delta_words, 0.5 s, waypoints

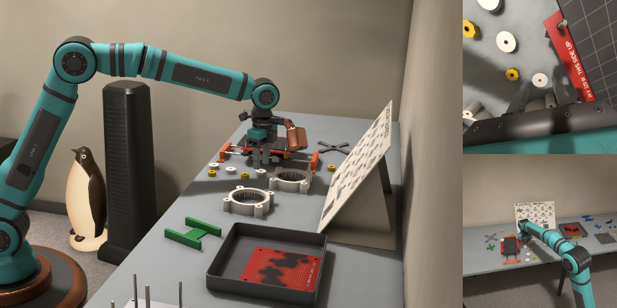R 104 646 1643, 0 100 0, 55 0 84, 46. Base. Camera 687, 1 35 94, 100 -2 0

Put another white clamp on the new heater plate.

R down 21 B500500500
